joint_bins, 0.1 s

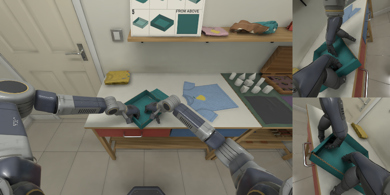R joints 28 45 -70 79 43 -60 -3, 545 -38 819, -1 -3 -100, 73 68 -3, 96, tips 15 -13 123, 21 106 124, 4 106 125, -13 107 122, -28 104 102. L joints 30 90 -125 86 80 -21 18, 515 77 825, -3 3 -100, -67 74 4, 11, tips 15 -35 123, 22 -61 125, 4 -62 124, -13 -62 121, -27 -60 109. Torso joints 581. Base. Head 0 46. Camera 112 0 1444, 70 0 -72, 0 -100 0

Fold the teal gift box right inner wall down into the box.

128 128 128 128 128 128 128 255 128 128 128 128 128 128 128 128 128 128 128 128 128 128 128 129 130 129 130 129 127 128 65 128 126 129 128 130 128 128 131 129 128 130 128 129 130 128 128 128 128 128 128 128
